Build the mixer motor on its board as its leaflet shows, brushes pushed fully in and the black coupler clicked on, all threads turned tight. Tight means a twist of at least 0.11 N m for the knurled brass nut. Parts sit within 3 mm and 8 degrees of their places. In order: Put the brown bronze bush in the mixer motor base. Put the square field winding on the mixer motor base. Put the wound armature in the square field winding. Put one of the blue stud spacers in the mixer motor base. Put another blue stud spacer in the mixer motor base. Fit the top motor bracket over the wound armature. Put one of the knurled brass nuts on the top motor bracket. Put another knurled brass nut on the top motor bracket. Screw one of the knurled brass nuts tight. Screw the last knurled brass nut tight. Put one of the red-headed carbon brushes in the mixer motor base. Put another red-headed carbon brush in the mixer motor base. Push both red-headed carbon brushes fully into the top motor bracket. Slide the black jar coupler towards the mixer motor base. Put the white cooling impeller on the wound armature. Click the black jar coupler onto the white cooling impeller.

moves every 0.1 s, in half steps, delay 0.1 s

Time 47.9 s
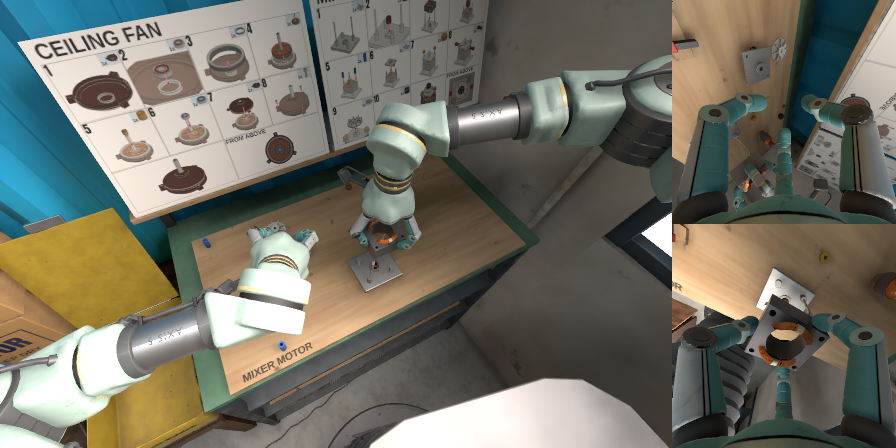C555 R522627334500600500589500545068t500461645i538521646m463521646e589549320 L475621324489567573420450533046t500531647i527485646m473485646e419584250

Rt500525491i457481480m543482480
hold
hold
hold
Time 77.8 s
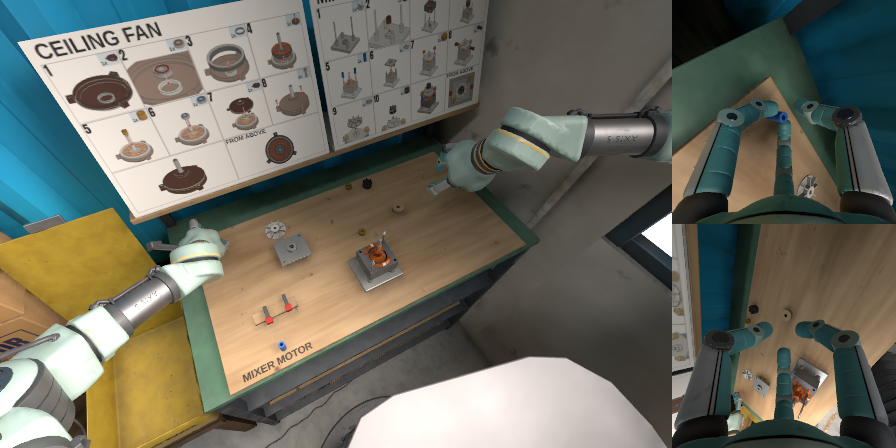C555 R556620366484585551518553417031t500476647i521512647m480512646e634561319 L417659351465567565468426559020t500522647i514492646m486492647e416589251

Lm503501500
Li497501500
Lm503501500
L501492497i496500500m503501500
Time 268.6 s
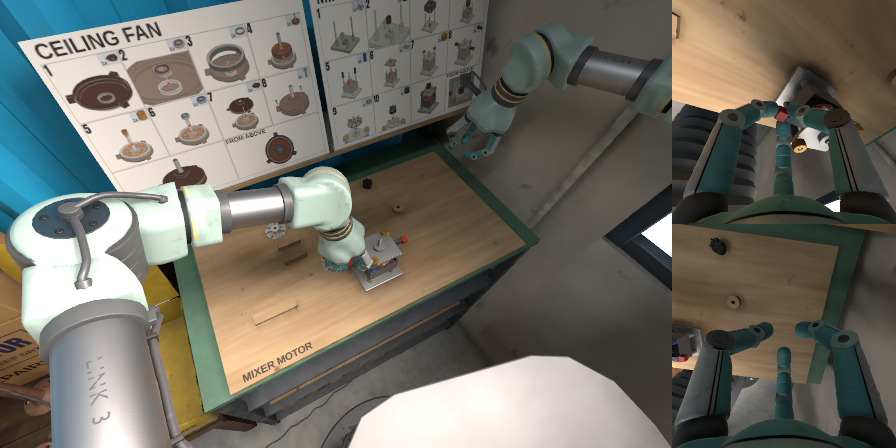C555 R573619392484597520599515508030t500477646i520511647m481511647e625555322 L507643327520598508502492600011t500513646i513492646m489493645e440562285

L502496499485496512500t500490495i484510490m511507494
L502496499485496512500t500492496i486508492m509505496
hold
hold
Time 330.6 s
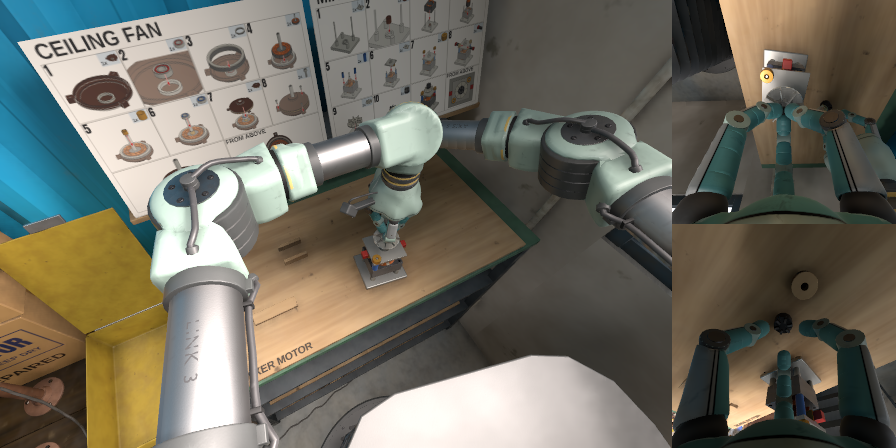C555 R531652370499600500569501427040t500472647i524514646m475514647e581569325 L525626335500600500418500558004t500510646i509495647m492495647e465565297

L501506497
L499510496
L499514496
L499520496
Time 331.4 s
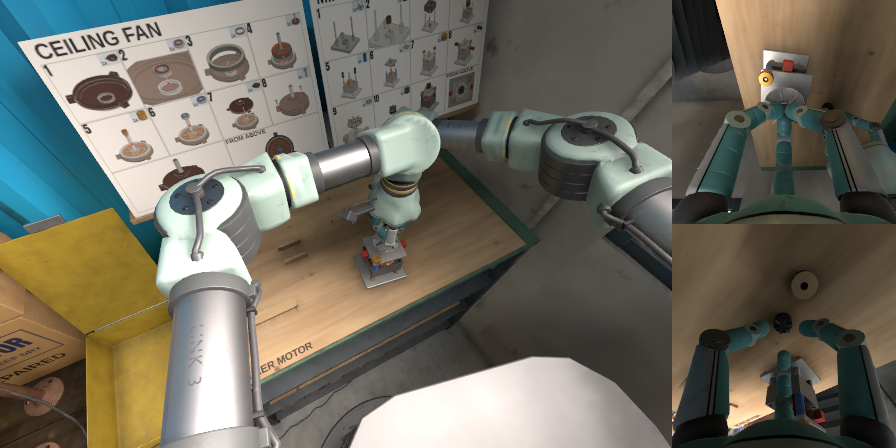C555 R531652370499600500569501427040t500472647i524514646m475514647e581569325 L525630335501600501418500558002t500510646i508496646m493496646e465568297

L499528496t500500501i502499502
L498530494i501499501m498499501
L499532496t500496498i496502498m504503498
L499528496t500495497i493504497m508504497
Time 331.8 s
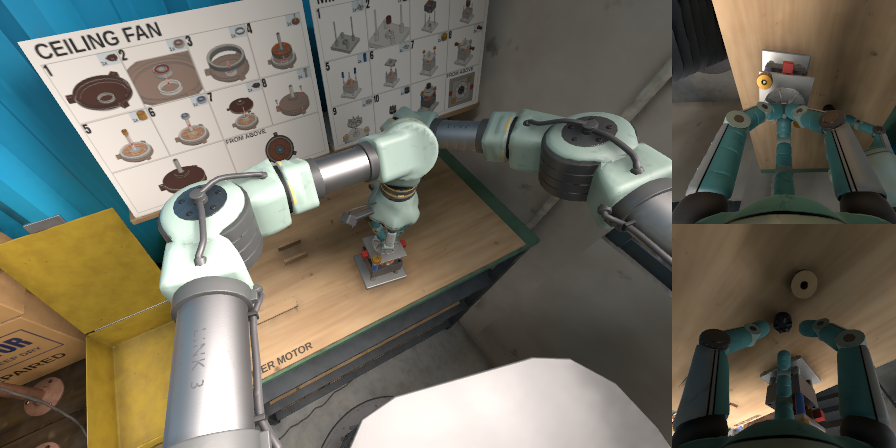C555 R531652369499600501569501427040t500472647i524514646m475514647e581569325 L525632335501600501418500558004t500510647i508495646m491495646e466570296

Lt500494497i492504496m509505496
L499526496t500493497i492505496m509506496
Lt500492496i491505495m510506495
Lt500491496i490506495m511507495
Li489506494m512507494
R502502499 L499522496t500495498i494503497m506504497
R500508500 L499512496t500500499i499500500m500501500
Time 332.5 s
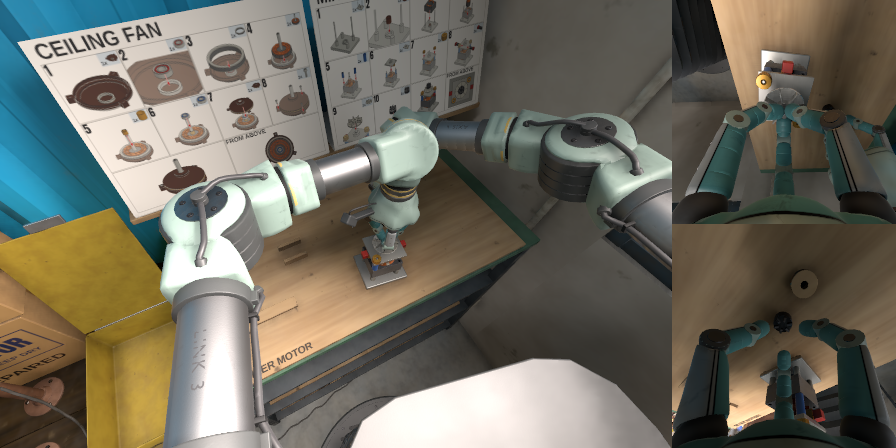C555 R531652369500600500569501427040t500472647i524514646m475514647e581569325 L525632335501600501418500558003t500510646i508496645m492495645e466570296

R499518498499500498500 L499494496t500502500i501499500m499499500
R497528497 L499470496503500501500t500503500i503498500m497498500
R499534496 L492448495513500501500t500504500i503498500m497498500
R498534494500502500500 L483436489527500503500t500508500i507496500m493496500
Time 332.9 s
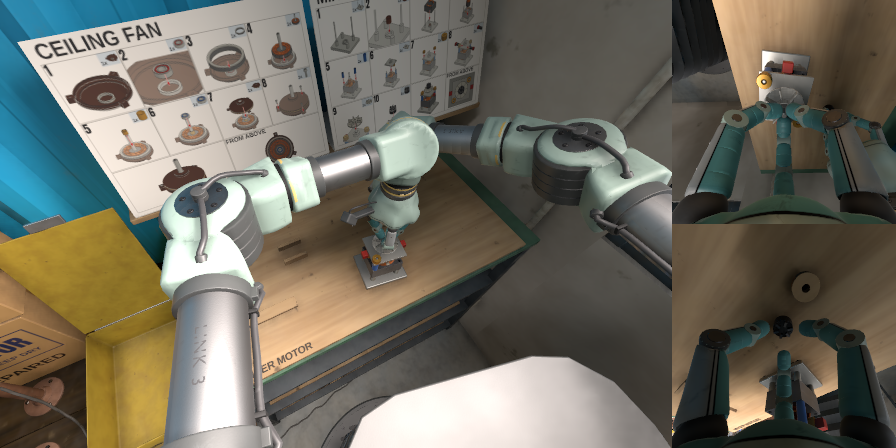C555 R531656370500600500568500427040t500472647i524514646m475514647e579572324 L525631335500600501418500557007t500512646i510495645m490494645e466569297

R502528493 L463448482536500504500t500509501i509495501m492495501
R500516494 L438468478540500504500t500507501m493496502
R500508496 L419488477540500504500i505497501m495498501
L409496479541500506500e403524447
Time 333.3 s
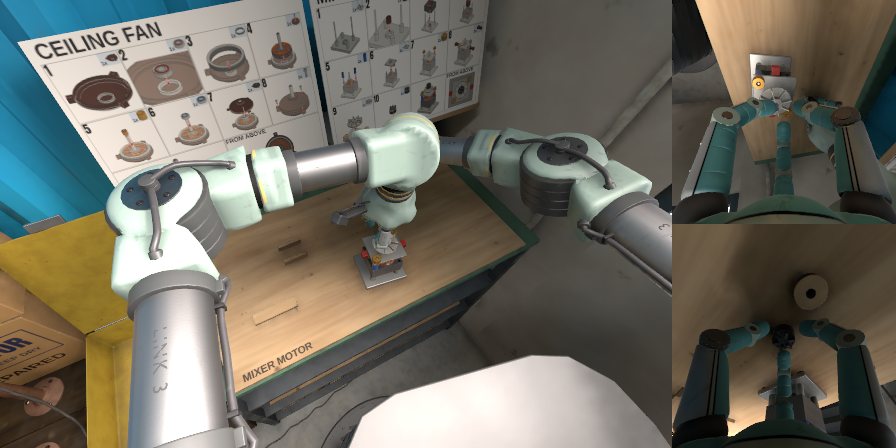C555 R531661370500600499568499426040t500472647i524514646m475514647e577576323 L519622334498598521418486556025t500521646i518490646m483490646e455562293

L408498477541500506500t500501500e407532441
L408498477541500506500e408542432
L409498475543500505500e411542424
L410498476542500503500e414546415
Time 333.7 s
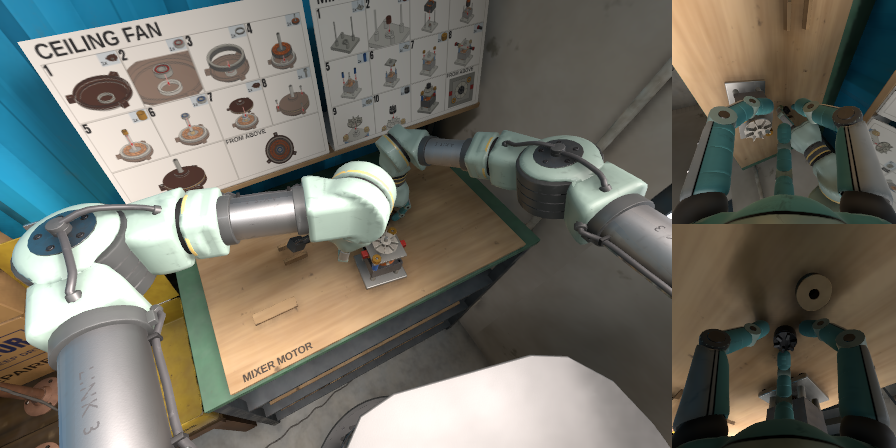C555 R530662370500600500568499427040t500472647i524514646m475514647e577577323 L501621331495588547419469550030t500523647i520489646m480489646e437567282

L416498476538500505500e422544414
L424498480534500504500
L440496484527500505500
L462498489520500503500
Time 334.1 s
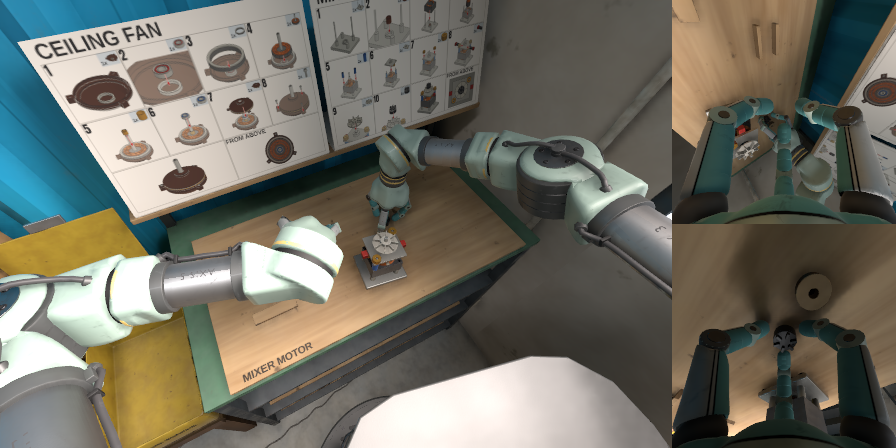C555 R530662370500600500568499427040t500472647i524514646m475514647e577577323 L485621327493574567420456541030t500523647i520489646m480489646e422575267

L481498494511500502500
hold
L501498497
hold
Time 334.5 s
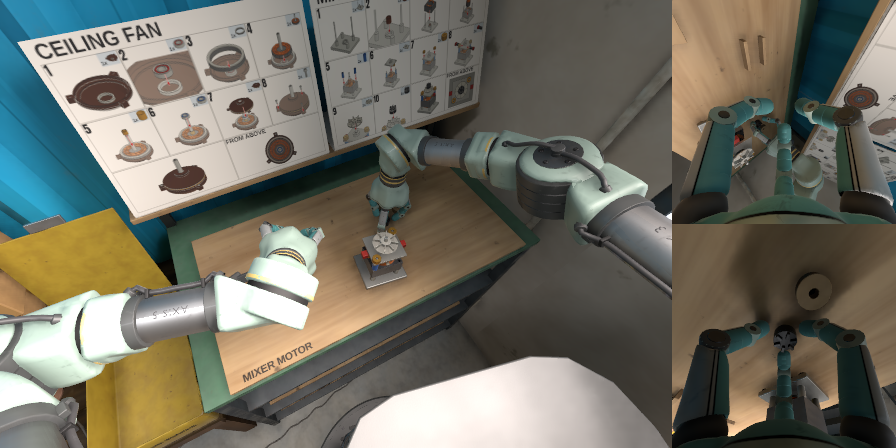C555 R530662370500600500568499427040t500472647i524514646m475514647e577577323 L479621326493567574421451536030t500523647i520489646m480489646e418578259

hold
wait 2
L504496500
hold
hold
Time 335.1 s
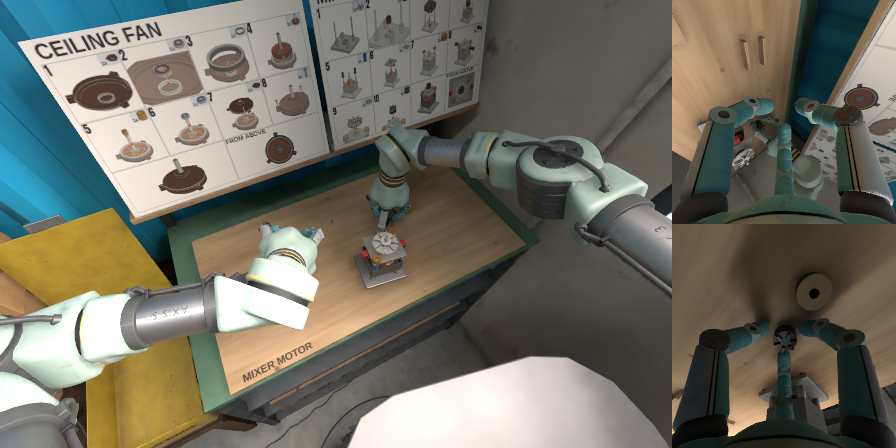C555 R530662370500600500568499427040t500472647i524514646m475514647e577577323 L479621326493567574421451536030t500523647i520489646m480489646e418578259

hold
Rt500504500i497498500m504498500
Rt500505500i496498500m505497500
Rt500505500i496498500m505497500
Rt500505500i496497500m505497500
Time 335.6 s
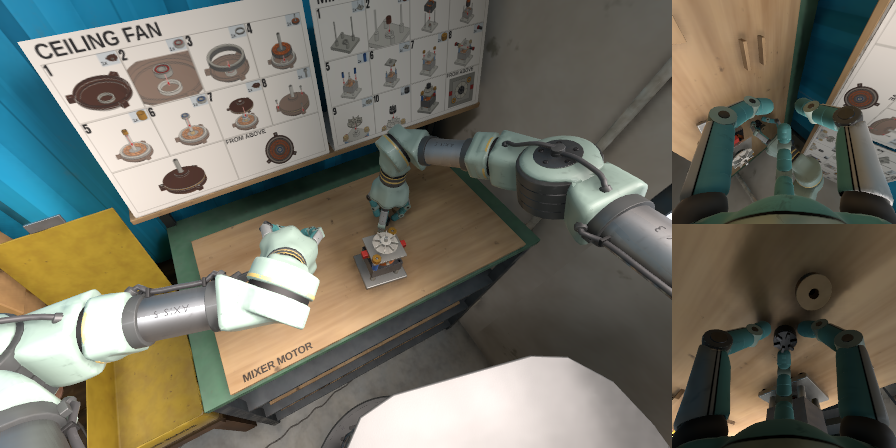C555 R530662370500600500568499427034t500476647i522513646m478513647e577577323 L479621326493567574421451536030t500523647i520489646m480489646e418577260

Rt500504500i496497500m505497500
Rt500503500i496497500
Rt500503498i496498498m505497497
Rt500508496i490495495m511494494
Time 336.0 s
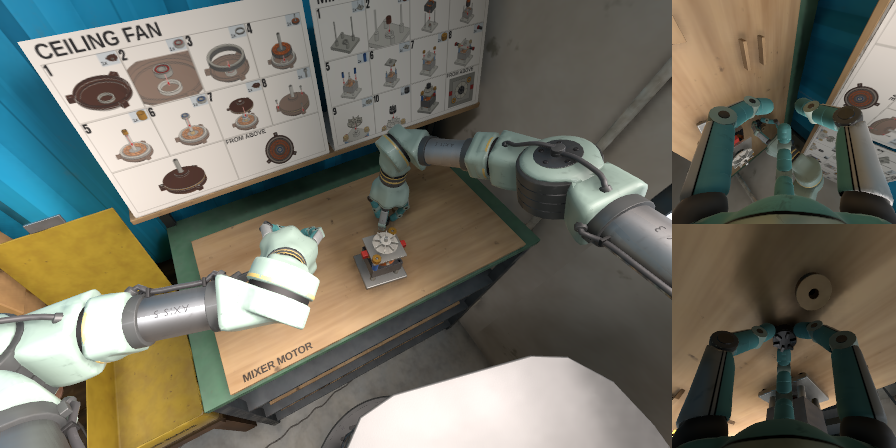C555 R530662370500600500568499427025t500480647i519510647m482510647e577577323 L479621326493567574421451536030t500523647i520489646m480489646e418578260

Rt500511495i487493493m514492492
Rt500511495i485492492m515492492
Rt500511495m515492492
hold
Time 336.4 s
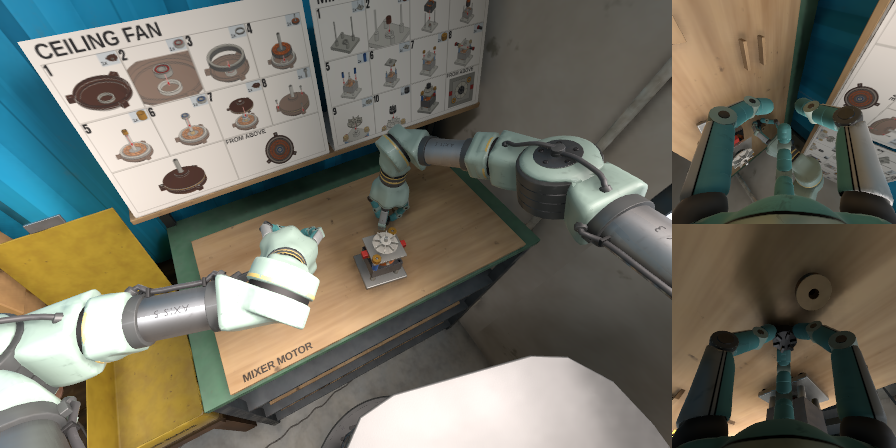C555 R530662370500600500568499427022t500482646i518510646m483509646e577577323 L479621326493567574421451536030t500523647i520489646m480489646e418578260

hold
R503488497
R503474497
R503448497
R502428495
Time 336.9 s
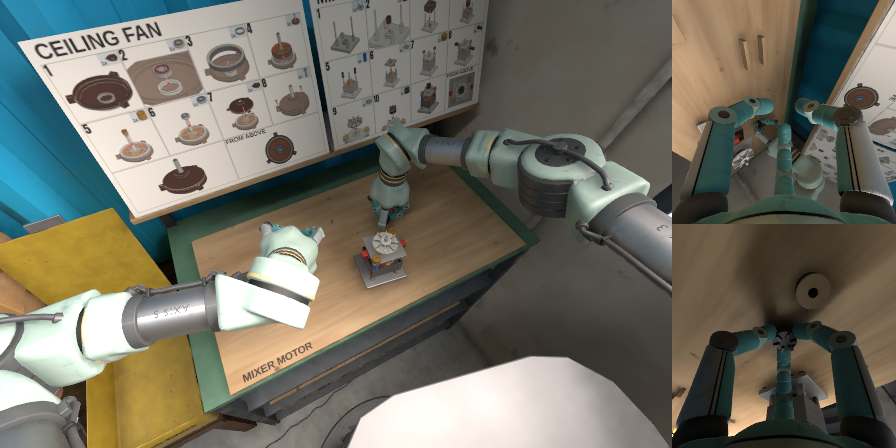C555 R530660370500600500568499427022t500482646i517510646m483509646e577575323 L479621326493567574421451536030t500523647i520489646m480489646e418578260

R502412489
R500410478
R496414461
R494420445
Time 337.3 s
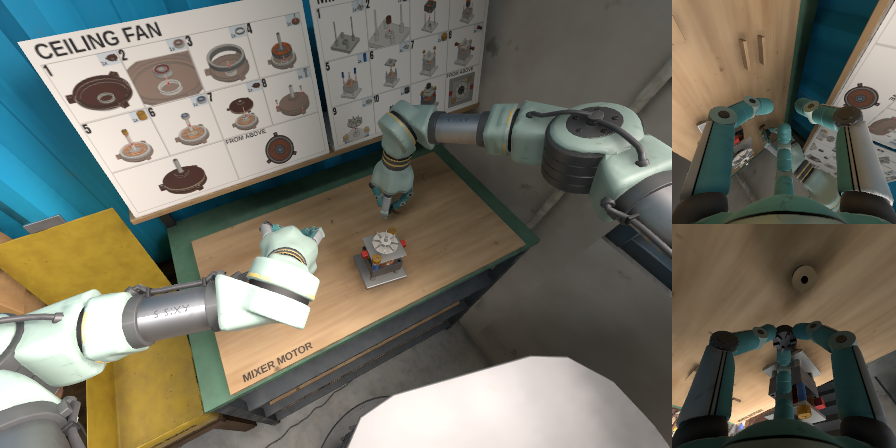C555 R530646368500600500568500427022t500482646i517510646m483509646e582564326 L479621326493567574421451536030t500523647i520489646m480489646e418578260

R489428427
R488434412497500499500
R486440401
R485442399
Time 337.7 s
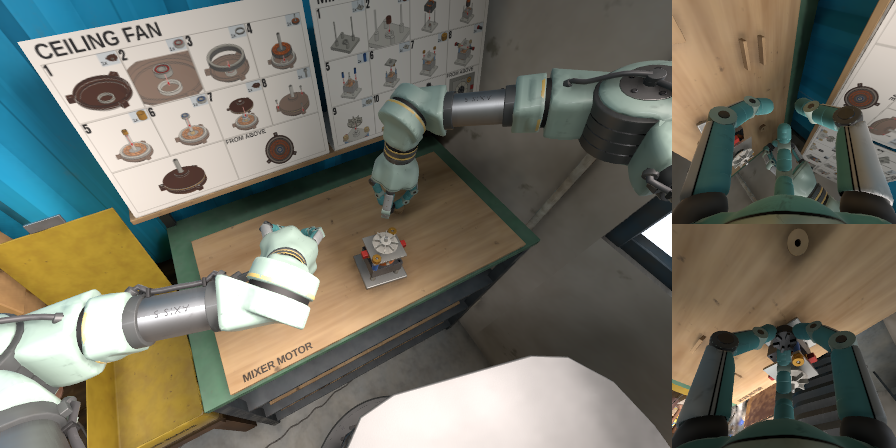C555 R528633356500600500568500427022t500482646i517510646m483509646e589553326 L479621326493567574421451536030t500523647i520489646m480489646e418578260

R485452405
R488466417
R492494445
R498514473
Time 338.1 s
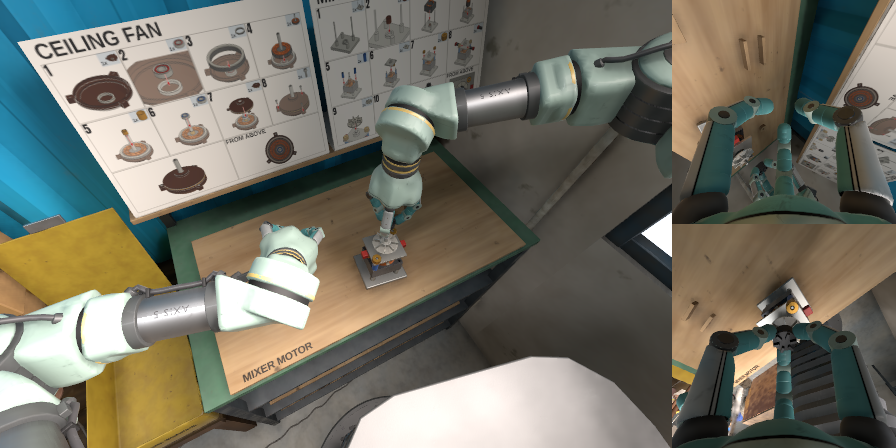C555 R525624338501600500568499427022t500482646i517510646m483509646e591545326 L479620326493567574421451536030t500523647i520489646m480489646e418578260

R501518491
hold
hold
hold
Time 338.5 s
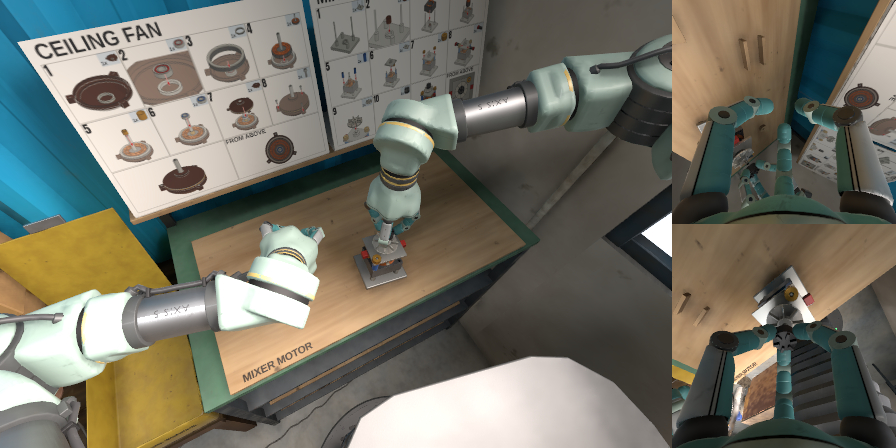C555 R524626335501600499568499427022t500482646i517510646m483509646e591546326 L479621327493567574421451536030t500523647i520489646m480489646e418578260

R503504497502500499500
R504510499
R504516499
R502516499
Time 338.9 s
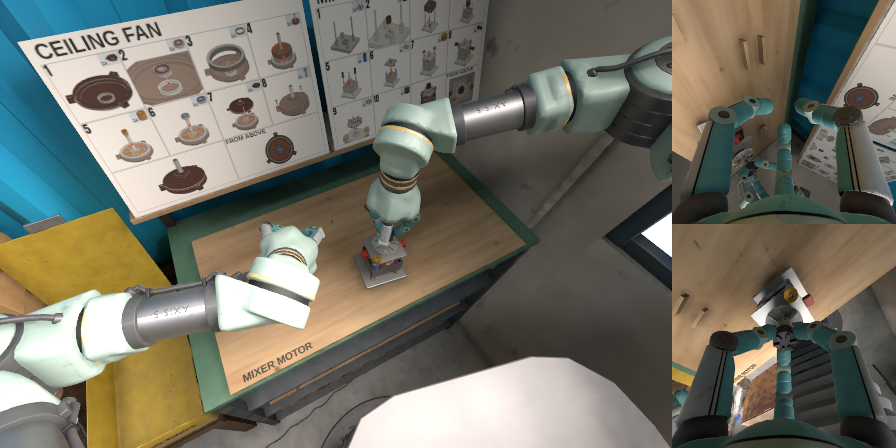C555 R524628335501600500568499427022t500482646i517510646m483509646e591547326 L479620326493567574421451536030t500523647i520489646m480489646e418578260

R502512499
R501506497
R501502497
hold
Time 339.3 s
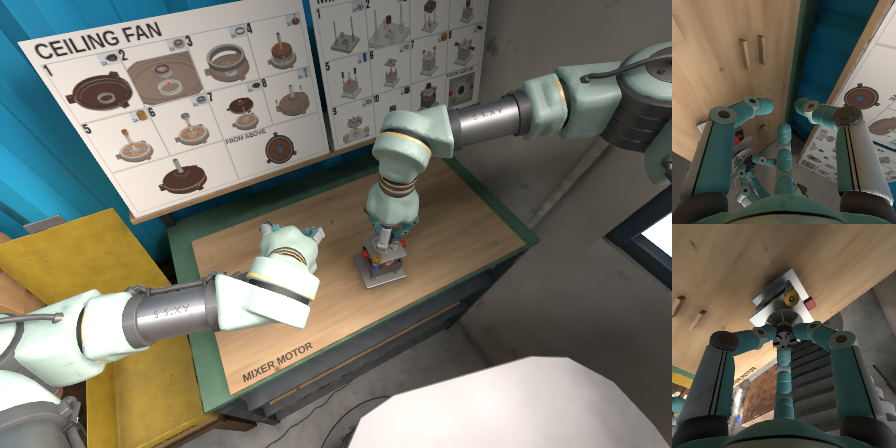C555 R524630335501600500568499427022t500482646i517510646m483509646e590549326 L479621326493567574421451536030t500523647i520489646m480489646e418578260

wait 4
R502498499
hold
hold
hold
R504498499t500516492i479489487m522489487
R504500499t500517492i477488486m524488486
R504506499t500517491m524488485
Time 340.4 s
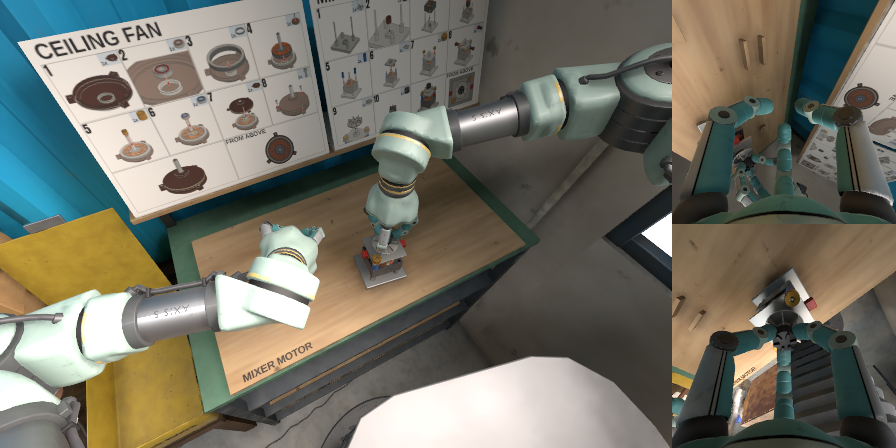C555 R524630335501600500568499427022t500482646i517510646m483509646e590549326 L479621326493567574421451536030t500523647i520489646m480489646e418578260

R501510497i477487486
R501514497502500499500
R503520497i476487485
R503524497t500517491i475486484m525487484
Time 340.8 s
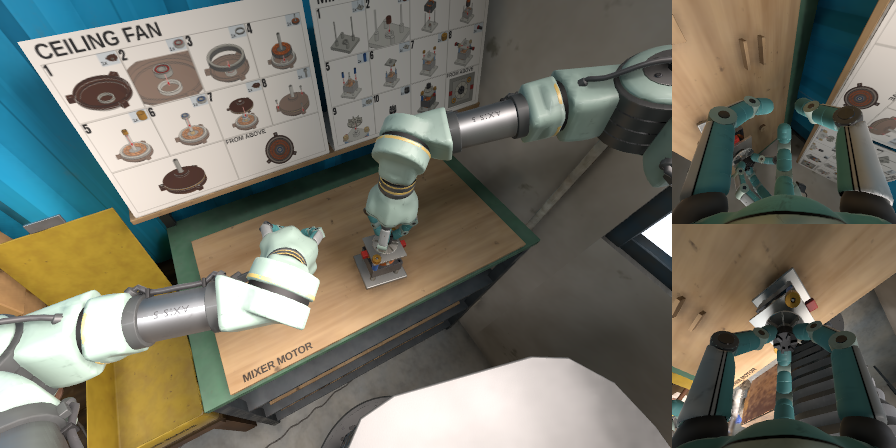C555 R524631335501600500568500427021t500483645i517510645m484510646e590550326 L479620326493567574421451536030t500523647i520489646m480489646e418577260

R504530499t500519490m526485483
R504532499t500521489i472484482m528484481
R506532498t500523487i470483480m530482479
R506532498t500524486i468482478m531481477
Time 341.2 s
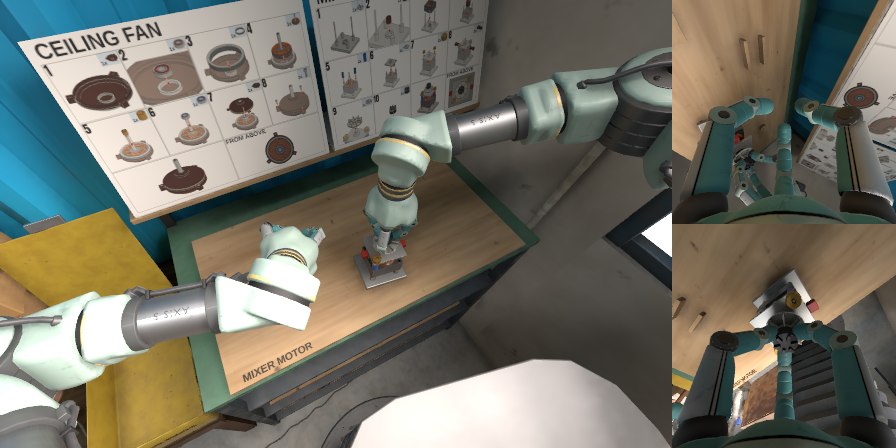C555 R524632335501600501568501427021t500483645i518510644m485510645e590550326 L479620326493567574421451536030t500523647i520489646m480489646e418578260

Ri468482477m531481476
Rt500525485i467482476m532481475
Ri466481475m533480474
Rt500526484i465481474m533480473
R506528498t500526483i465480473m534479472
R506524498t500527483
R505518496i464480472m535479471
R505508496
R505500496 L502498499
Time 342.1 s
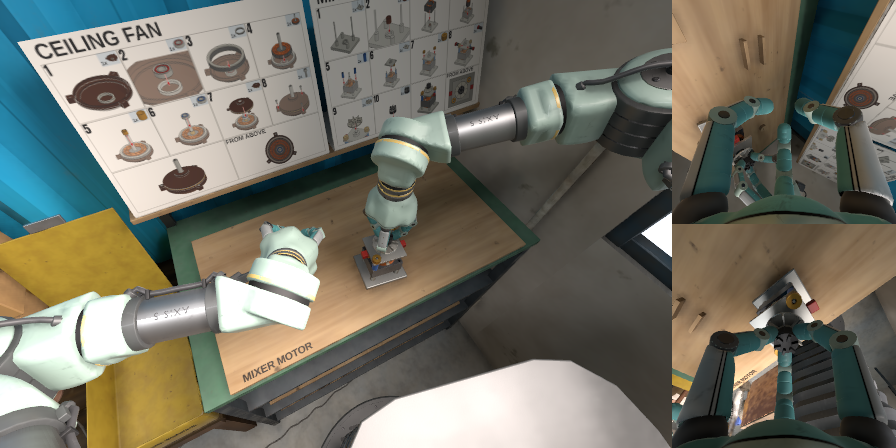C555 R524632336501600501568500427020t500484644i518510644m485510644e590550326 L479620326493567574421451536030t500523647i520489646m480489646e418578260

R506494498i464480471
R505490496
R503490497
R503490497i465480473m535479471
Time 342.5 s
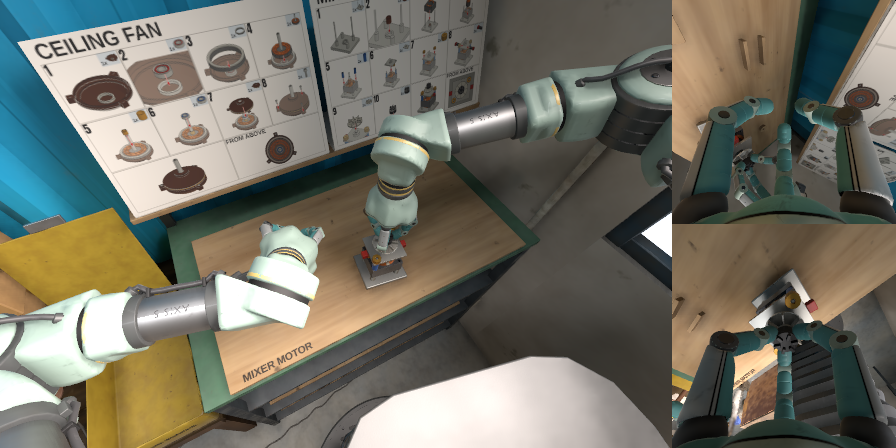C555 R524632336501600500568499427020t500484644i517509645m485510645e590550326 L479621327493567574421451536030t500523647i520489646m480489646e418578260

Rt500527483i466481473m534480472
hold
Rt500526484i466481474m533480473
Ri467481475m533481474
Rt500522487i471484480m529483479
Rt500510495i487493493m513492493
R504496499t500499500i500500501m500500501
Rt500498500i501501500m499501500
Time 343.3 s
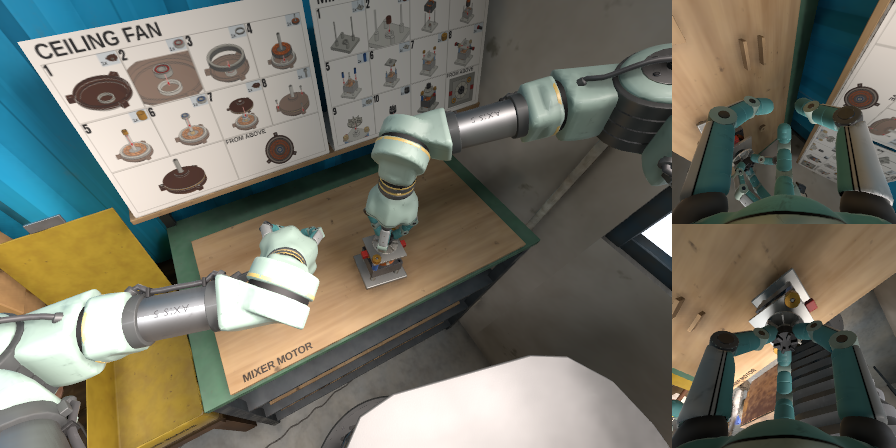C555 R524631335501600501568500427021t500483645i518510645m484510645e590549326 L479621326493567574421451536030t500523647i520489646m480489646e418578260

R501500497t500498499i502501499m498501499
R501500497t500497499i503502499m498502499
Rt500491501i507504500m493504500
R504494499i506504501m493504501
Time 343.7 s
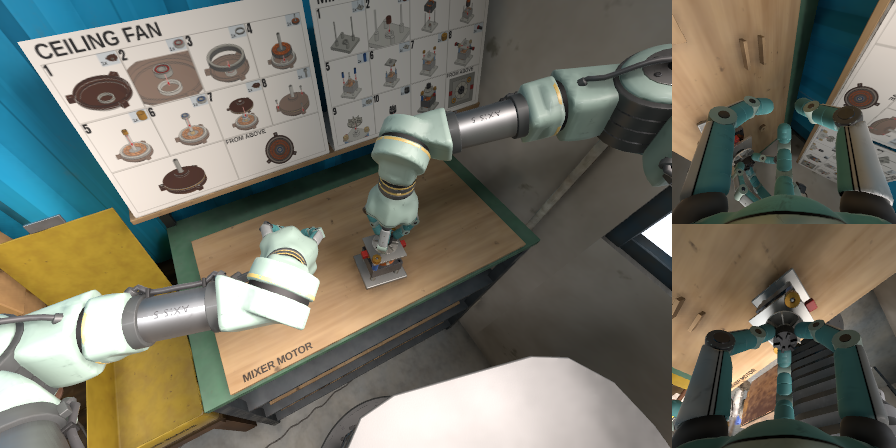C555 R524631335501600501568500427028t500479644i520511645m481511645e590549326 L479621326493567574421451536030t500523647i520489646m480489646e418578260

R504486499t500494502m494503501
R503470497t500497501
R503456497501500502500
R507442502510500503500t500499500
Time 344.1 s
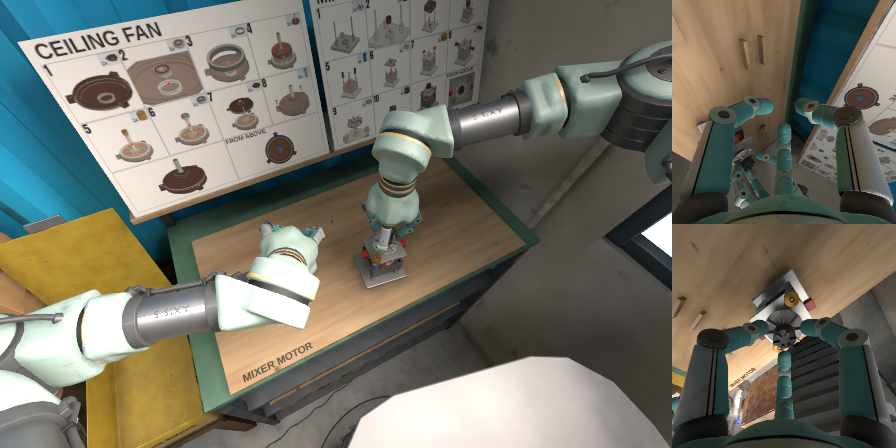C555 R524629335501600501568499427043t500471646i526515646m475515646e590548326 L479621326493567574421451536030t500523647i520489646m480489646e418578260

R517436511519500506500t500499500
R541452529527500509500
R569476551531500509500
R588498567534500511500
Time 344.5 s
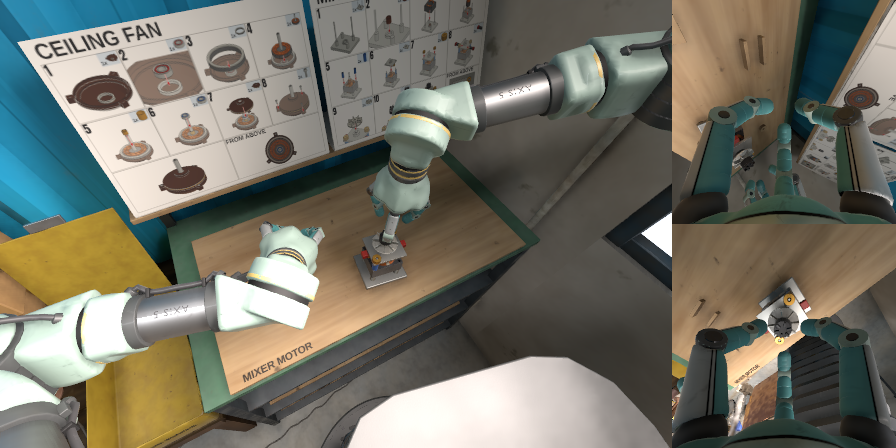C555 R527619338498599511568509427044t500470646i526515646m474515646e596540325 L479621326493567574421451536030t500523647i520489646m480489646e418578260

R595504575534498511500
R595506575534498511500
R592506574534500511500
R583506567531500509500
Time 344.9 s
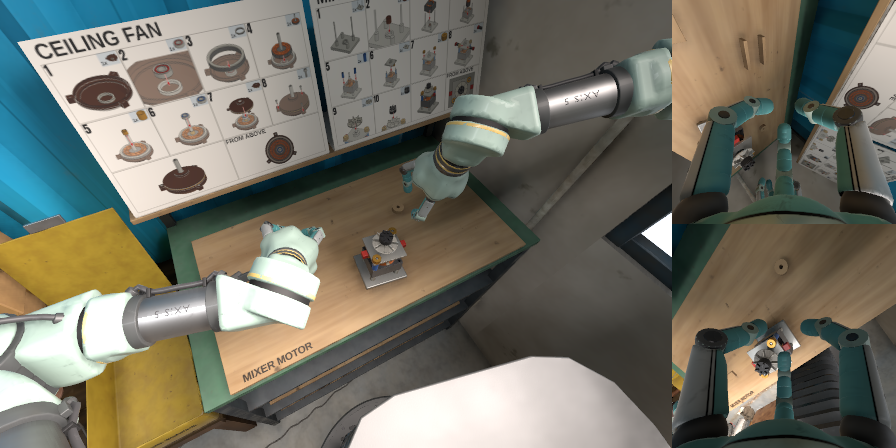C555 R543619352491594532567530432044t500470647i526515646m474515646e615540323 L479621326493567574421451536030t500523647i520489646m480489646e418578260

R573506558526500507500
R554504541519500506500
R536500527514500503500
R518498513
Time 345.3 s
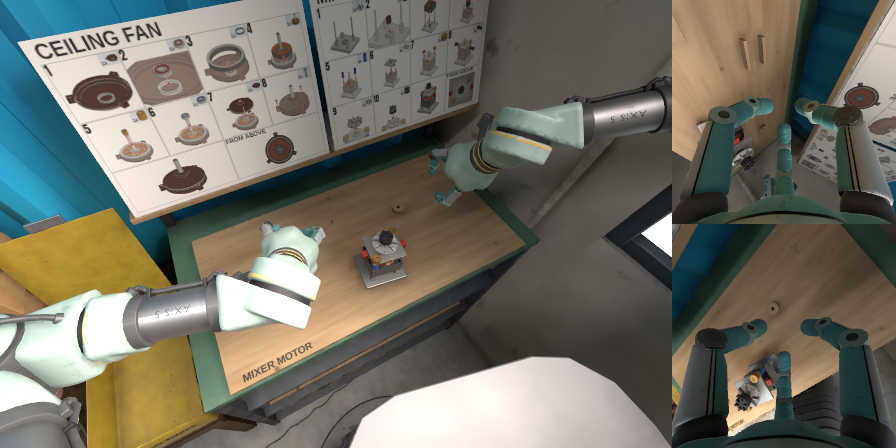C555 R557620364486587548565544438044t500470646i526515646m474515646e630544320 L479621326493567574421451536030t500523647i520489646m480489646e418578260

R506498504504500500500
R502498499
hold
hold
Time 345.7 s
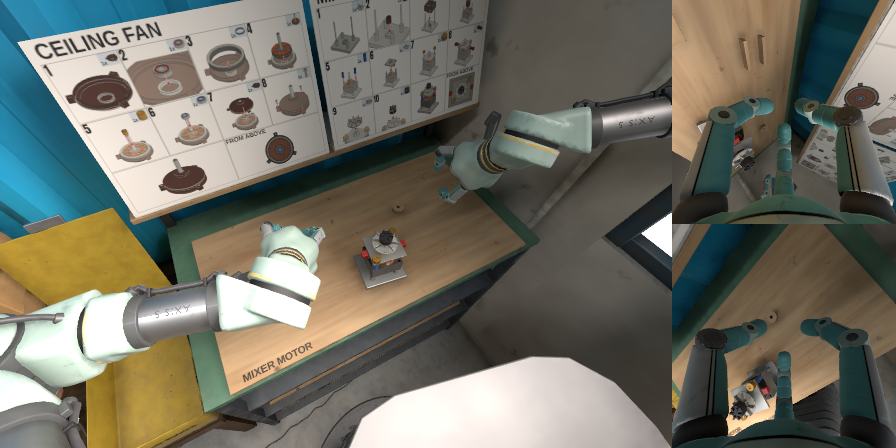C555 R560620367485585551565547440044t500470646i526515646m474515646e632545319 L479621326493567574421451536030t500523647i520489646m480489646e418578260

hold
hold
hold
hold
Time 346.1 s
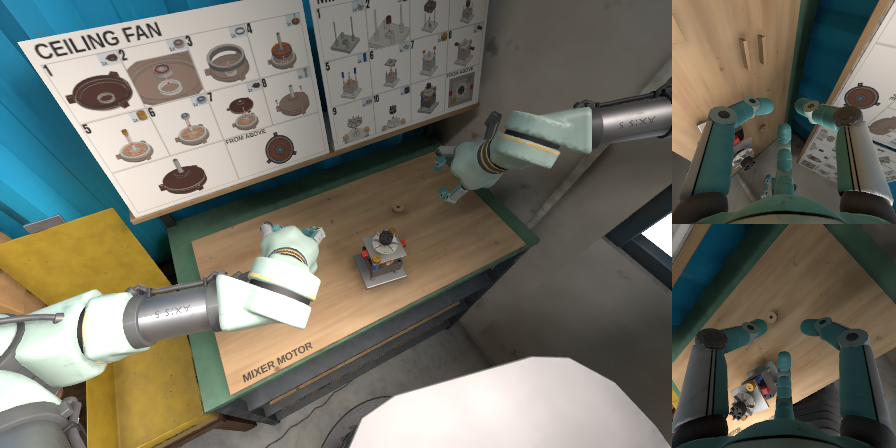C555 R560620366486585551565547440044t500470646i526515646m474515646e632545319 L479621326493567574421451536030t500523647i520489646m480489646e418578260

hold
hold
hold
hold
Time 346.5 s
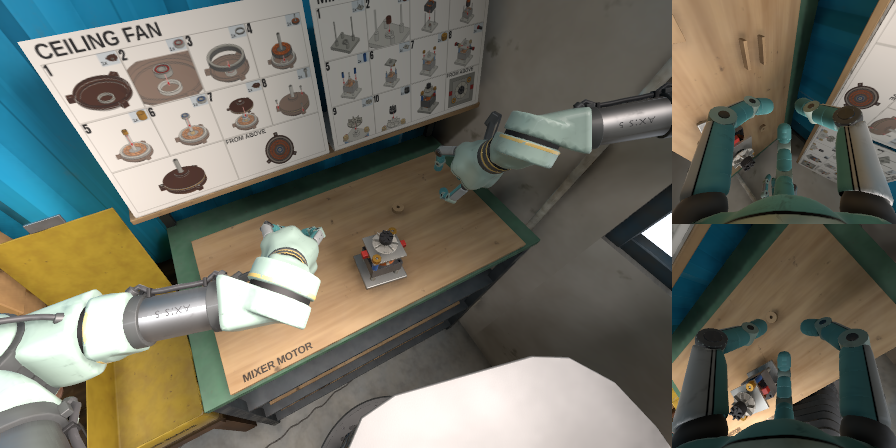C555 R560620366486585551565547440044t500470646i526515646m474515646e632545319 L479621326493567574421451536030t500523647i520489646m480489646e418578260

done
